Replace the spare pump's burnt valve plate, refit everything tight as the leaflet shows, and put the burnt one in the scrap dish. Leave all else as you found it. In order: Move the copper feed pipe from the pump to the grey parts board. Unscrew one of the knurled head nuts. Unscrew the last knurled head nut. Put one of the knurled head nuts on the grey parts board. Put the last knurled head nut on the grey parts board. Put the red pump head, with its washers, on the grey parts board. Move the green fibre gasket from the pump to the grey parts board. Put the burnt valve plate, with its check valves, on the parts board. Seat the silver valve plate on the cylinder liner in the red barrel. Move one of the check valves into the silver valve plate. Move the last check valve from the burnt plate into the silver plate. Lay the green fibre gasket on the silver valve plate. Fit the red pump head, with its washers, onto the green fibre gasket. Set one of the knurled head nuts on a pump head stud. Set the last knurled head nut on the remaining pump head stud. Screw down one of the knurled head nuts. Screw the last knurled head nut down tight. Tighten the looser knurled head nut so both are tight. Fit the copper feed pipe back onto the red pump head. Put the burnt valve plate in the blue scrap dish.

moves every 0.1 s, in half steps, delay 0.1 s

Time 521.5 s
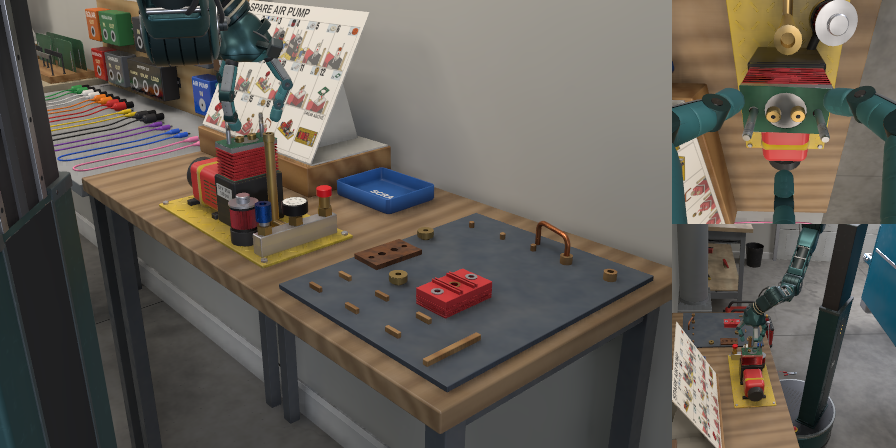C522 R463570546499600503401500485081t500457652i537521652m447531652e454528478

R500490500
R500498500
hold
R505500494
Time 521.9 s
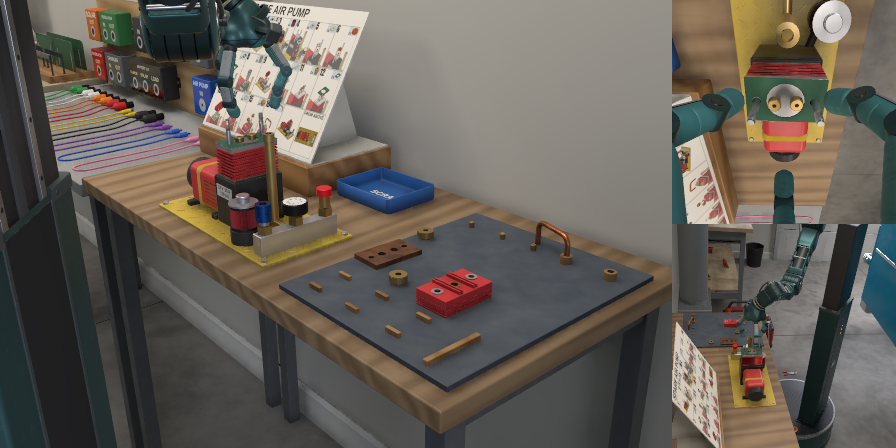C522 R463567546499600503401500485081t500457652i537521652m447531652e454528478

R528500470
R555500443
R570500430498500501500
R571502427
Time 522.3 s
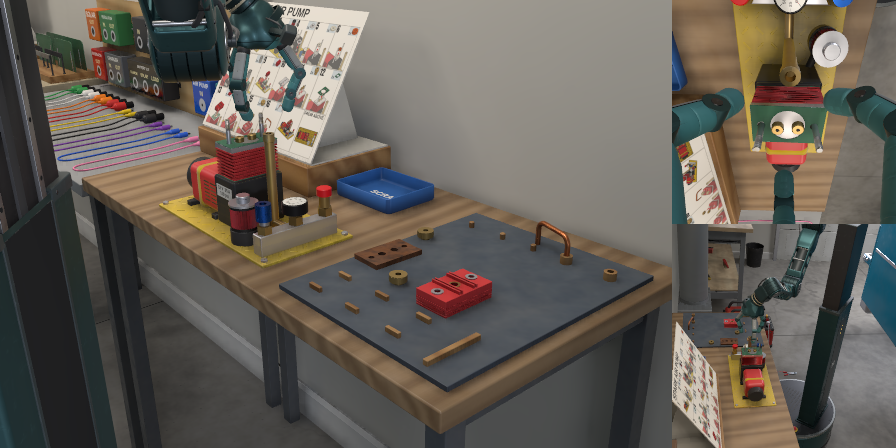C522 R472567536499600503401499485081t500457652i537521652m447531652e459536471

R570504428
R568508430
R567516433
R565526433497500499500
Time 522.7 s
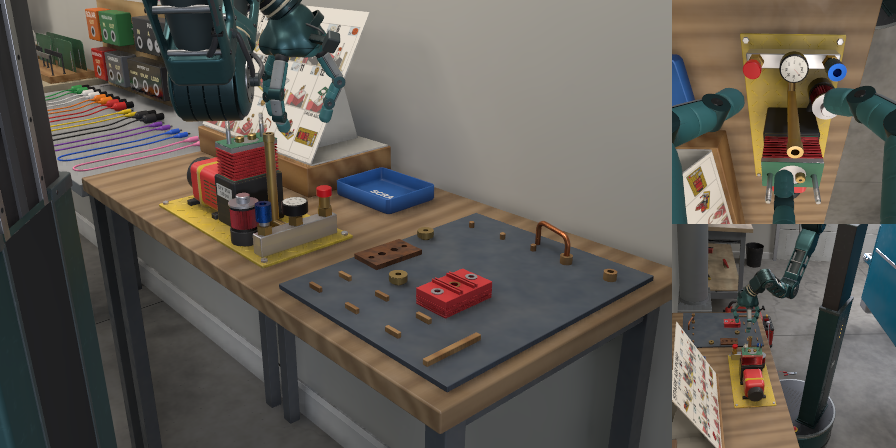C522 R487569520499600503401499485081t500457652i537521652m447531652e466544459

R565534433
R563538434
R562540437499502498500
R560542437
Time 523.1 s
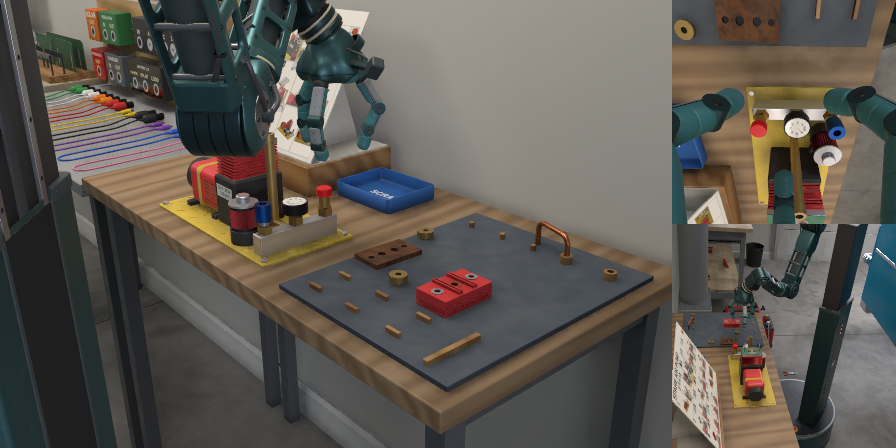C522 R501577506499600502401499485081t500457652i537521652m447531652e470551445

R560544437
R562542437
R562542438497500499500
R562542437
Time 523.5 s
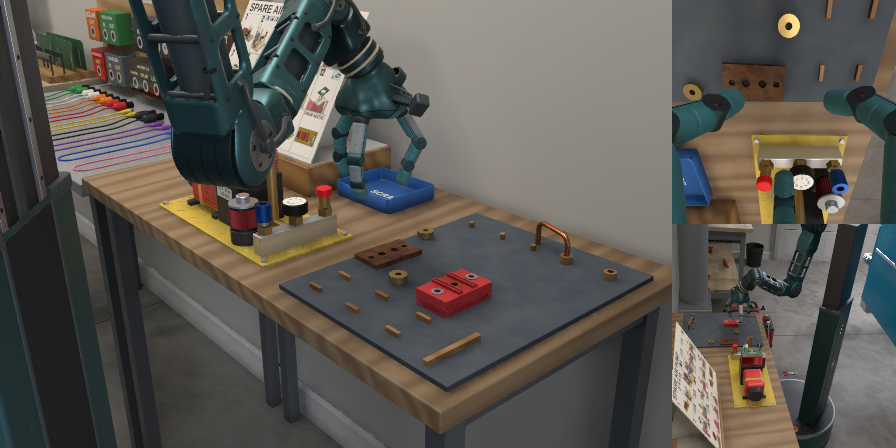C522 R515587492499600501401499485081t500457652i537521652m447531652e471554433

R562542437
R562542437
R562542437
R562542437
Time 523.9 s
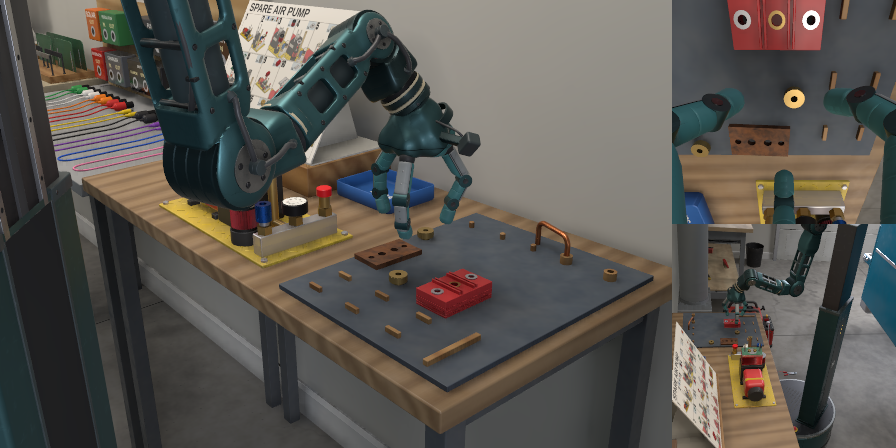C522 R528596477499600500401499485081t500457652i537521652m447531652e471556425

R562542437
R557538440499502498500
R535524464
R511508488
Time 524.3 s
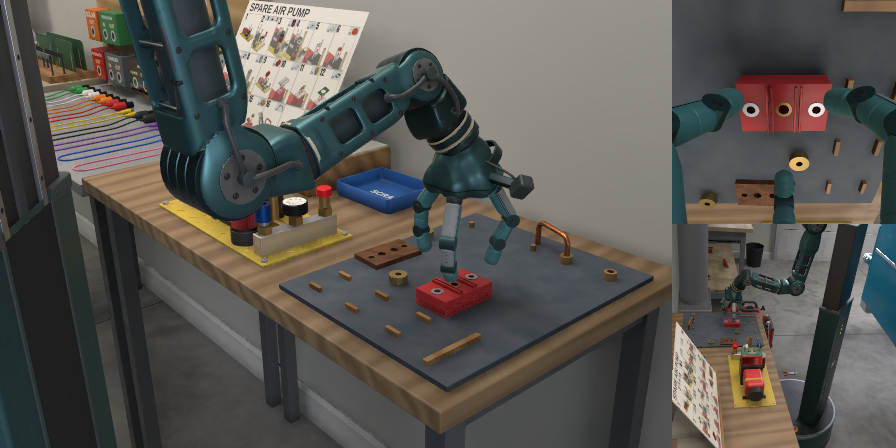C522 R539604466499600500401499486081t500457652i537521652m447531652e471556422

R500500500
hold
hold
hold
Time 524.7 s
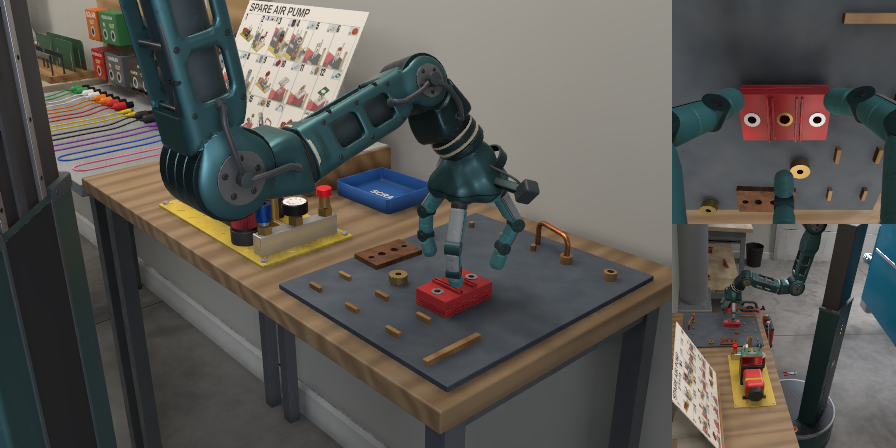C522 R539604466500600500401500486081t500457652i537521652m447531652e471556422

R500518500
R500536500
R500538500
R500528500
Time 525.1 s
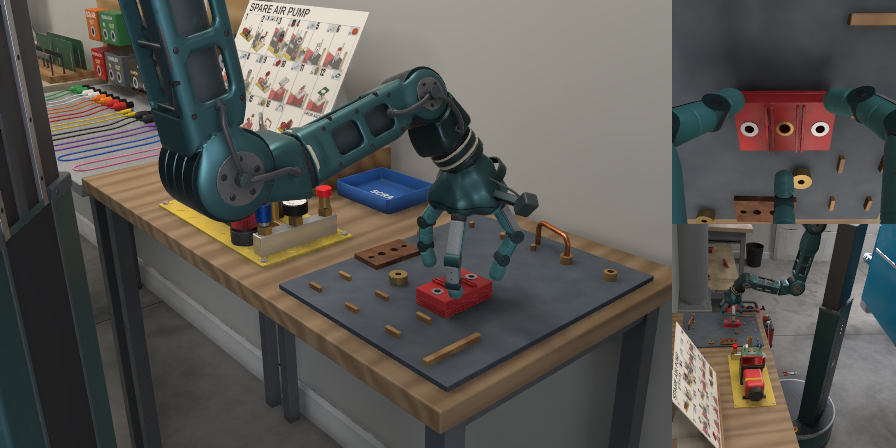C522 R539610466500600500401500486081t500457652i537521652m447531652e471556422

R499520498
R499514498
R500512500
R501510502
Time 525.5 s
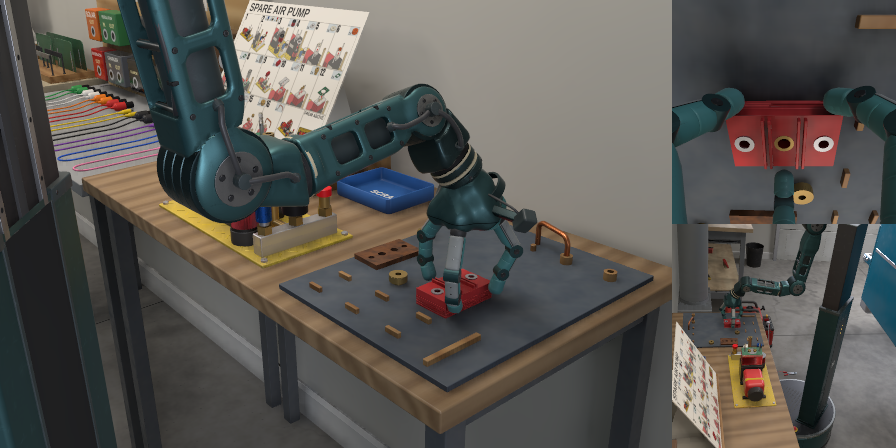C522 R539613466500600500401500486081t500457652i537521652m447531652e471556421

R500506500
R500502500
hold
hold
R500500500m515491500
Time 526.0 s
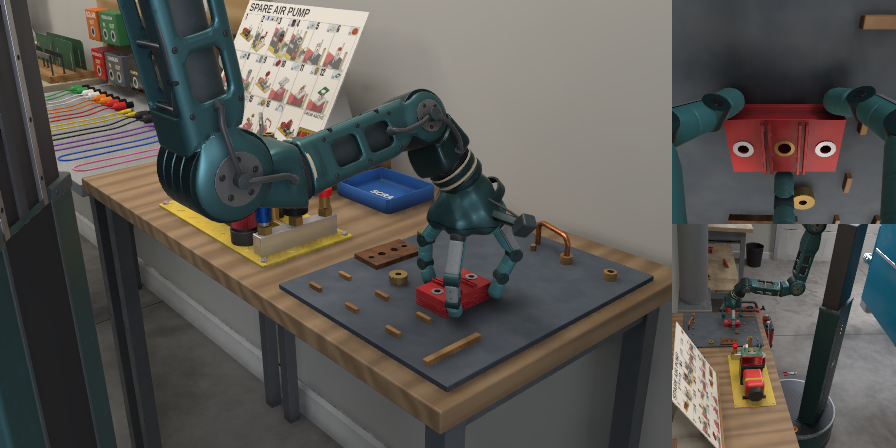C522 R539614466500600500401500486081t500457652i537521652m447531652e471556421

hold
Rm514492500
Rm510494500
Rm513493499
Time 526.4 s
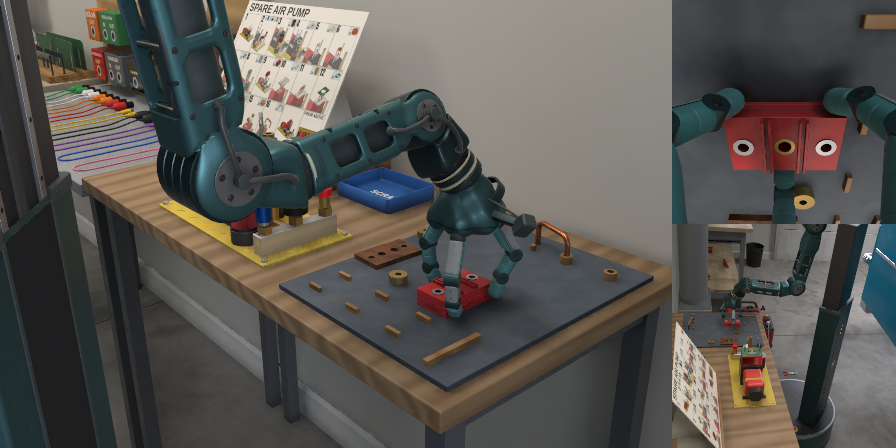C522 R539614466500600500401500486071t500457652i537521652m461523653e470556421

Rm513492498
Ri499500501m512493498
Rt500501500
Rt500502500i498499501
Ri497498500
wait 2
R500498500
R500496500
R500494500
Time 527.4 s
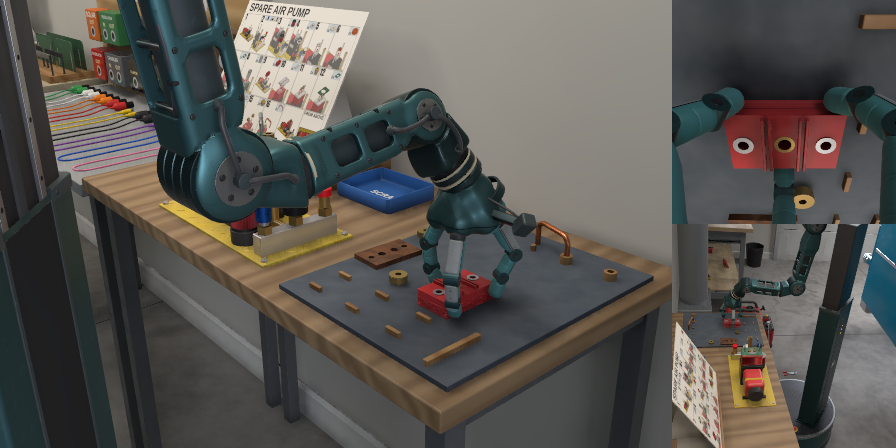C522 R539614466500600500401500486071t500457653i537521653m461522653e470556421

R500492500
R500490500
R500488500
R500484500
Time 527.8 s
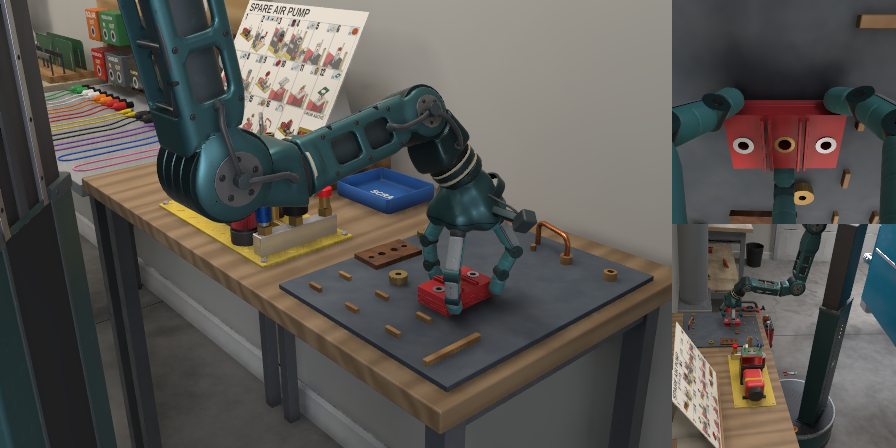C522 R539612466500600500401500486071t500457653i537521653m461522653e470556421

R500478500
R500478500
R500482500
R500488500
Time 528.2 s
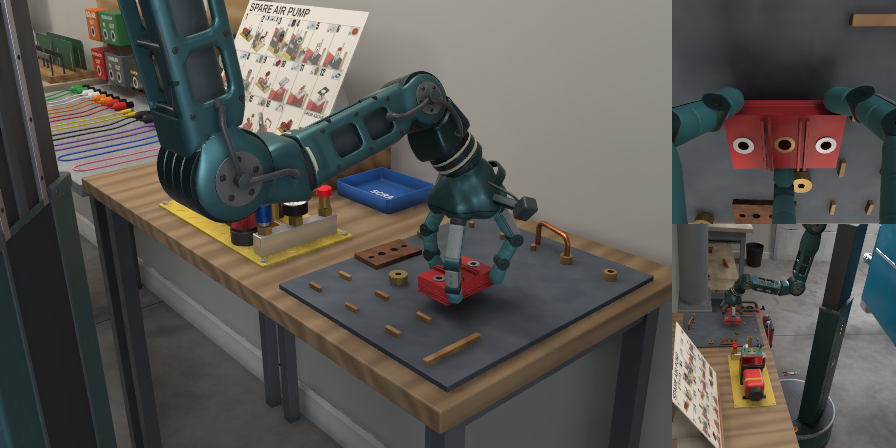C522 R539608466500600500401500486071t500457653i537521653m461522653e471556421

hold
hold
hold
R492476507
R483454518
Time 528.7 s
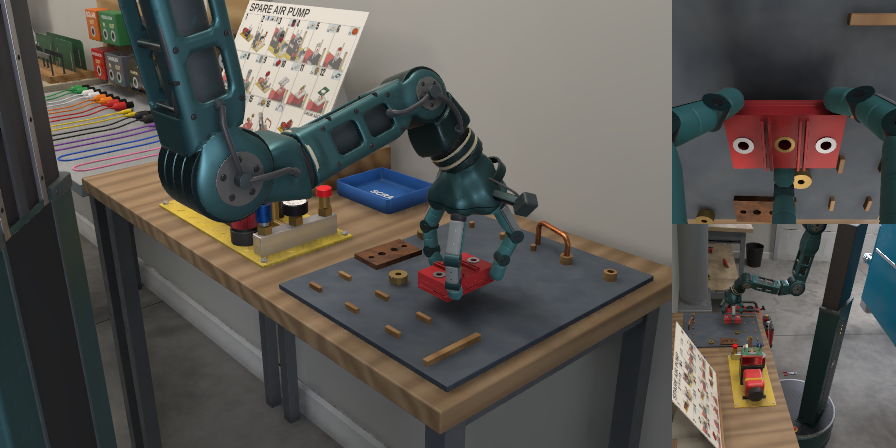C522 R539607466500600500401500486071t500457653i537521653m461522653e471556422

R463448537
R446450555
R438452563
R437454566
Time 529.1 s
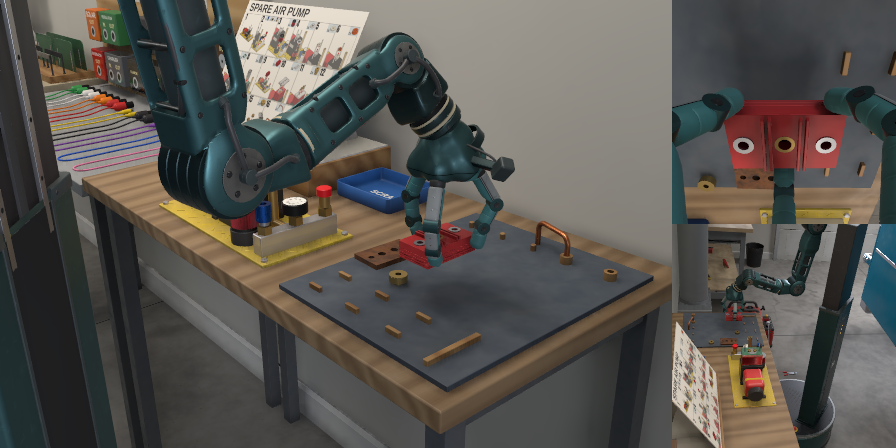C522 R530596475500600500401500486071t500457653i537521653m461522653e471556425

R437456566
R436456564
R436456564
R437456566
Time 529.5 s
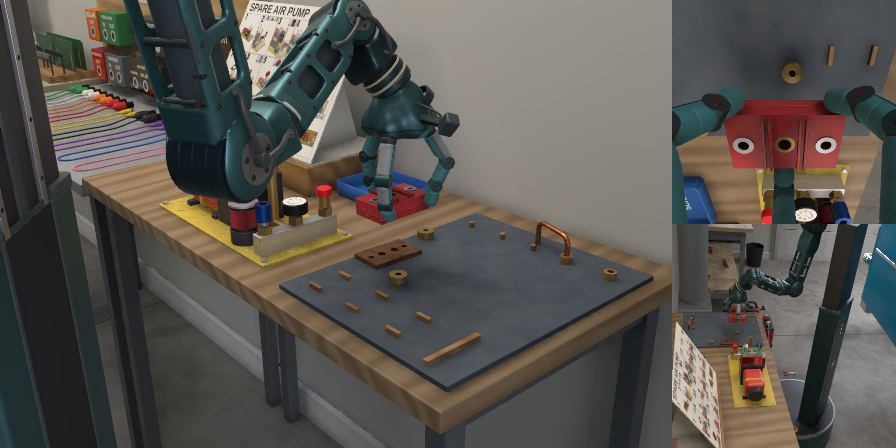C522 R516587490501600500401501486071t500457653i537521653m461522653e471554434

R437454566
R436454564
R436456564
R438456563
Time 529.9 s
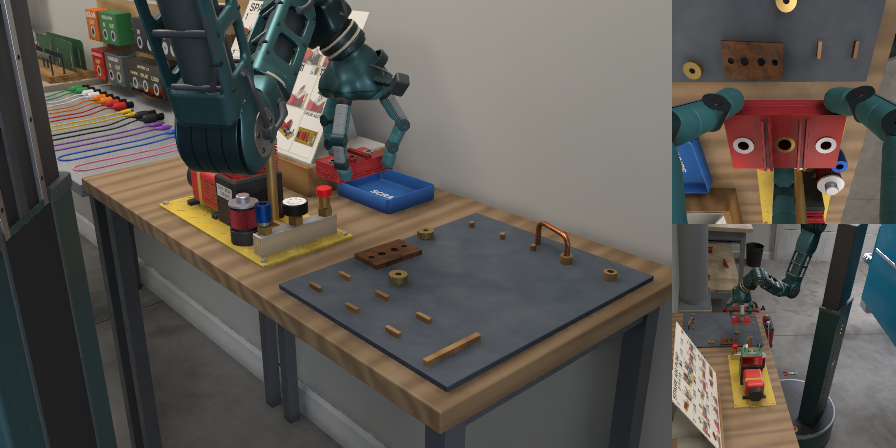C522 R502577504501600500401501486071t500457653i537521653m461522653e470550447

R438456563
R435460567
R434466569
R434474569
